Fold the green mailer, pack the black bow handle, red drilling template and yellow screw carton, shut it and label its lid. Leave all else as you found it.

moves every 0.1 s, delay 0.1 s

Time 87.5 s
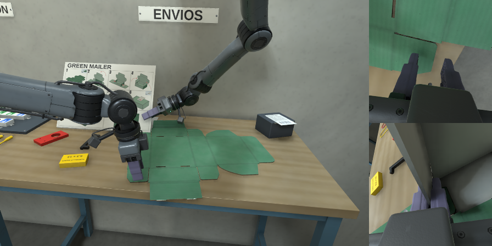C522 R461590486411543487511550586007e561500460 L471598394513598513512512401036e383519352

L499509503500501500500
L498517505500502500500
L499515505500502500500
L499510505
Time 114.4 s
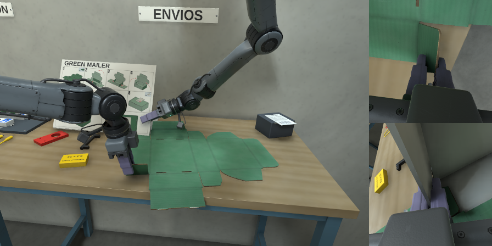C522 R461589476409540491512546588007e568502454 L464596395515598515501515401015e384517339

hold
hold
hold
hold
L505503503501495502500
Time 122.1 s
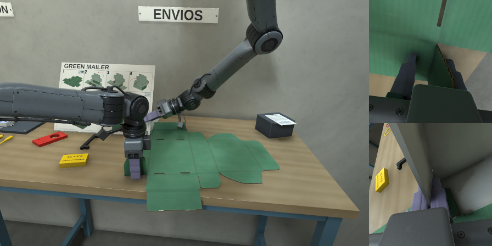C522 R461589476409540490511547588007e568502454 L468603402500600500507500400040e403524343

hold
L500501500
hold
hold
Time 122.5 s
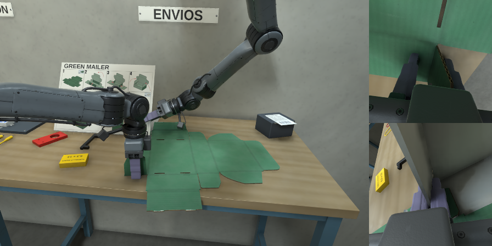C522 R461589476409540490511547588007e568502454 L468604402500600500508500400029e404524343

hold
hold
hold
hold
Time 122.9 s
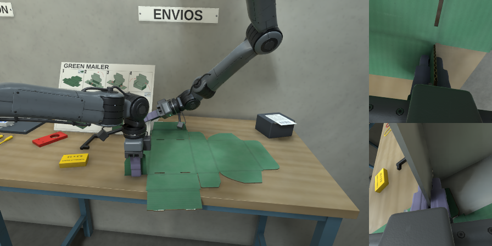C522 R461589476409540491511546588007e568502454 L468604402500600500507500400007e403524343

R500500501
R500501502 L500501500
R500500503 L500500499
R501501503 L500500497
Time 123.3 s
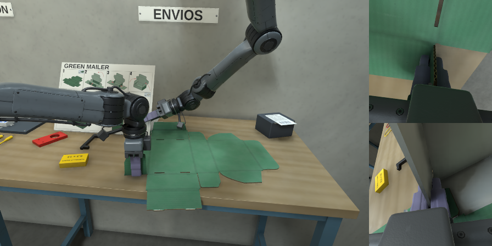C522 R461589476409540490511547587007e567502454 L468604402500600500507500400007e403524343

R501501505 L500500497
R501501506 L500500496
R500501506 L500501494
R501500508
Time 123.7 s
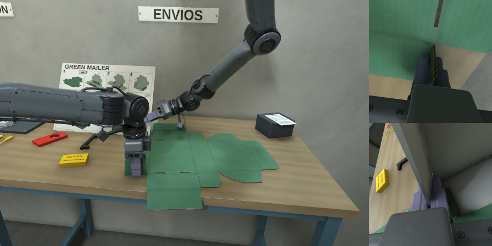C522 R461590476409539489511549587007e567503454 L468603402501600501508501400007e403524343

L499501494
R502499509
hold
hold
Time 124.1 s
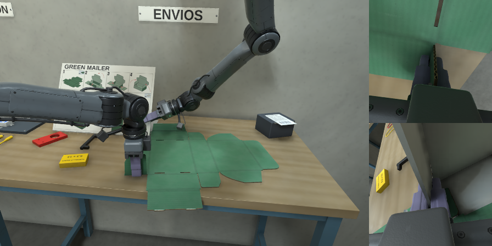C522 R460590476409539489510549586007e566503454 L468603402500600502508502400007e402524344

hold
R501499509 L500501494
hold
hold
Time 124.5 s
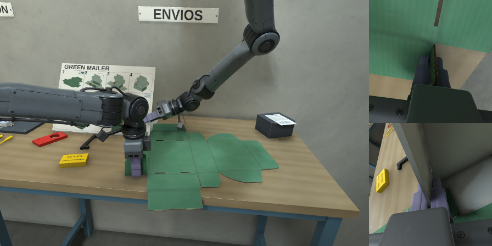C522 R460590476409539488510549586007e566503455 L468603402501600502508502400007e402524343

hold
R501499509
hold
R502499510
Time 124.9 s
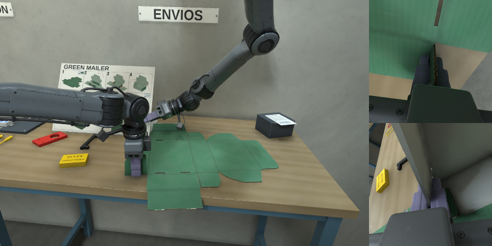C522 R460590477409539488510549586007e566503455 L468603402500600502508502400007e402524344

hold
hold
hold
R501499510
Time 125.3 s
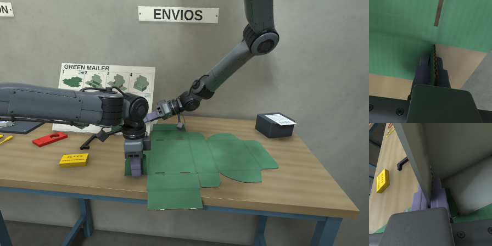C522 R460590477409539488510550586008e566503455 L468603402500600502508502400007e402524344

hold
hold
hold
R502499510
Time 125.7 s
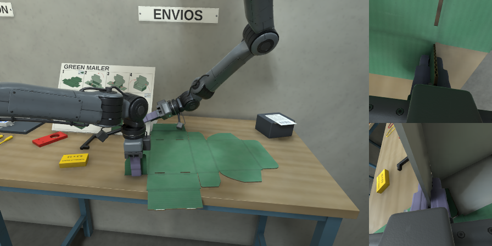C522 R460590477409539488510550586008e565503455 L468603402500600502508502400007e402524343

hold
hold
R501499510
hold
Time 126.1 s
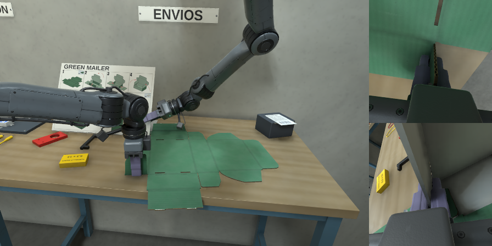C522 R460590477409539488510549586008e565503455 L468603402501600502508502400007e402524344

R501499511
hold
R502500511
hold
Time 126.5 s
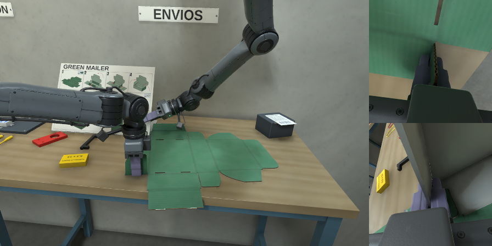C522 R460590477409539488510550586008e565503455 L468603402501600503508503400007e402524344

hold
hold
hold
hold
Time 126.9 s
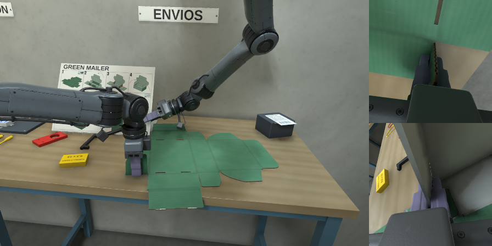C522 R460590477409539488510549586008e565503455 L468603402501600503508503400007e402524344

R501499511 L498501492497502501500
R501499513504501499500 L495501494497504501500
R501499513 L493502494
R502499514 L493502494497504501500
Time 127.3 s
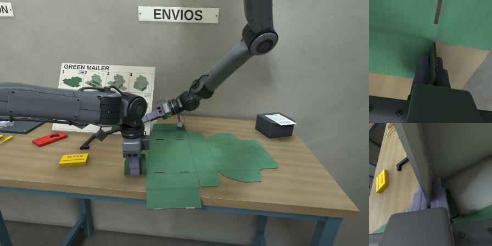C522 R460590478409539488509549586008e565503455 L466603403501600503507503400007e402524343

R502500514 L494502494497505501500
R502500513504500498500 L494502493497505501500
R503499513 L493501494497505501500
R503499513 L493501493496505501500
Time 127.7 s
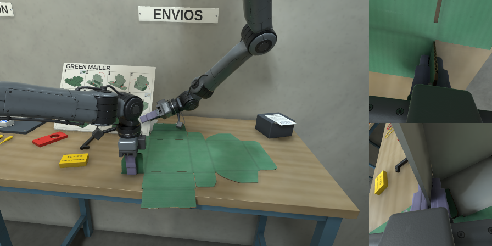C522 R460590479409539488510549586007e564503456 L463603404501600503503503400008e401523342

R503499513504499499500 L493502493497505501500
R503499514 L493502494497505502500
R503499514 L492502494496506502500
R503499513504499499500 L493502493496506502500
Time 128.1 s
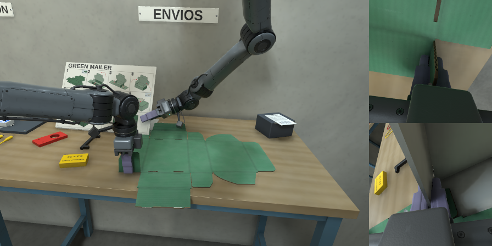C522 R460590481409539488509549586008e563503456 L461603406501600503499503400008e400523341

R504499513 L493502493497506501500
R503500513 L492502493497506501500
R504500513504498499500 L492502493496506501500
L493503493496506502500
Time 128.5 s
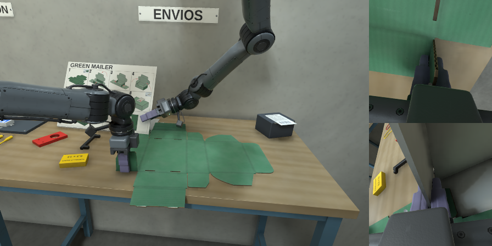C522 R460590482409540488510549587008e563502457 L458603407501600503495503400008e400523340

R504499512
L497502491
hold
hold
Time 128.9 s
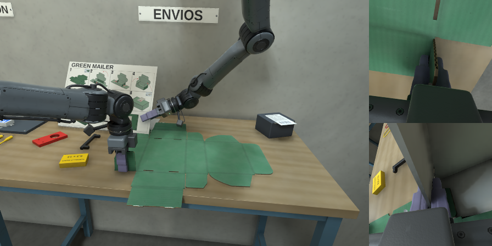C522 R460590482409540487509549587008e563502457 L457603407500600503493503400008e400523339

R503499511 L503502490496502500500
R504499510503500500500 L508502489497500501500
L508502489497500501500
R503498511504501501500 L507502490496500501500
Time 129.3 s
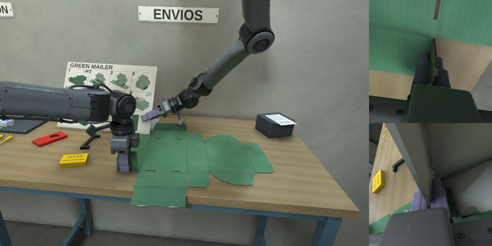C522 R460590482410541487510549587008e563502457 L459603407500600503496503400008e400523341

R502498511 L509502489496499500500
R502498512504502501500 L510502490497499500500
L509502490497500500500
R502499511 L510502490496499500500
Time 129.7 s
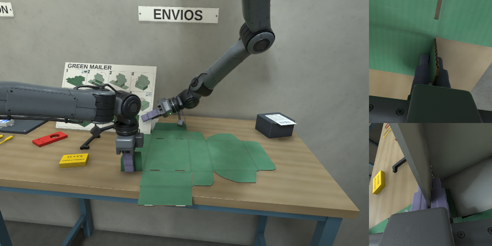C522 R461590483409540487510549587007e563502457 L462603407500600503501503400008e401523343

R502499511504503500500 L510502490496498501500
L510502490496499501500
R501499510504504500500 L509502490497499501500
R501499511 L509502491497498501500
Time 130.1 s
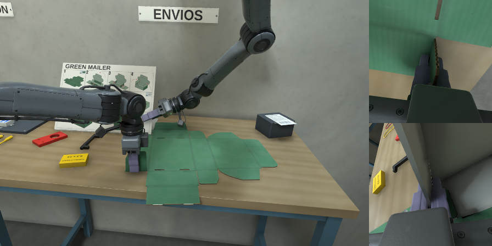C522 R461590483409540488510549587008e563502457 L466603407501600503506503400007e403524344

R501499511503504499500 L510502491497498500500
R501499510503504499500 L511502491497498500500
R501500510503505500500 L510502492497498501500
L510502492497497501500
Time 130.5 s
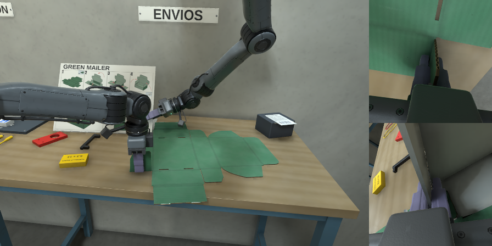C522 R461590483409539488510549587009e564502457 L469603407500600503510503401007e405525346

R500500510503506499500 L510502492497497501500
R500500511503507498500 L511502493497496501500
R500500511 L511502493497496500500
R500500511503507498500 L510501493497496499500
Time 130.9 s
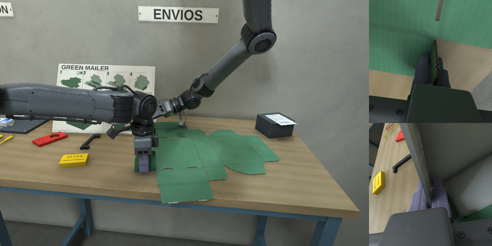C522 R462590483409539488510549587009e564502456 L473603407499600503514503401007e407526349

R500500511503508498500 L510501493497496500500
L512501494497495500500
R500500512503509498500 L512501495497495500500
L510501494498495500500
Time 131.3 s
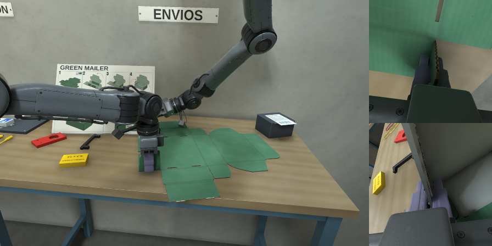C522 R462590483408539489510549587011e564502456 L477603408500600502519502402008e410526350

L507501493498496500500
hold
hold
hold
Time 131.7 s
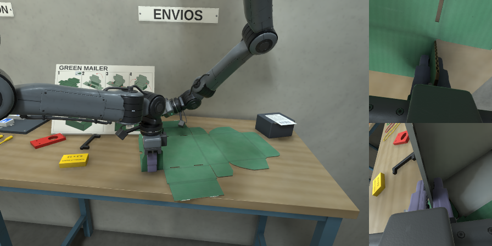C522 R462590483408538490511549587012e565502456 L479603408500600502521502402007e411526352

L496501492497500500500
L492501491497503500500
L489501491498503500500
L489501491498504501500
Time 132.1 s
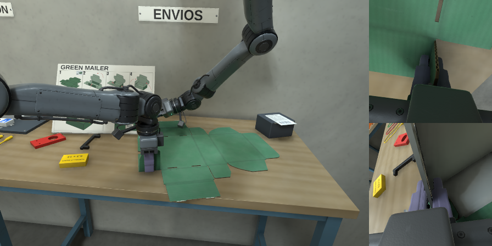C522 R462589483408537491511549586011e565503455 L476603408501600502518502402007e410526350

L489501492497504501500
L489501491497504501500
L489502491497504501500
L488502491497505501500
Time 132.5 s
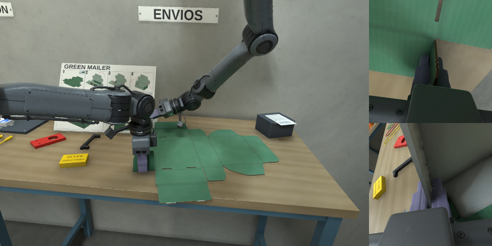C522 R461589483407537492512549586009e565503455 L471603407500600503512503401007e406525348

L489501491497505500500
L489502491497506500500
L488502490496506501500
L489502491496506501500
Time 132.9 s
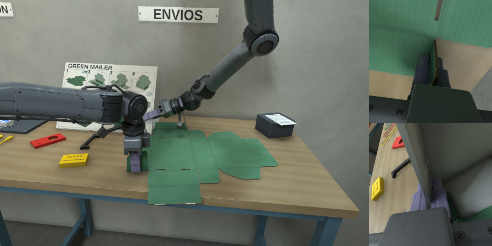C522 R461590483408538494515549586008e565503454 L466603407501600503505503400007e403524345

L493502490
L497502490
hold
hold
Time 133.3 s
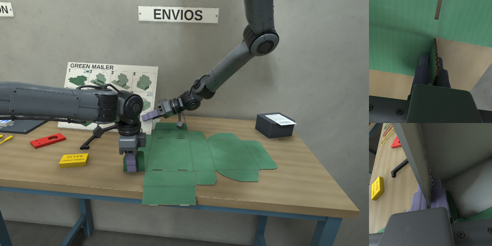C522 R461590483408538494515549586008e565503454 L464603407501600503502503400007e402524343

hold
hold
hold
hold
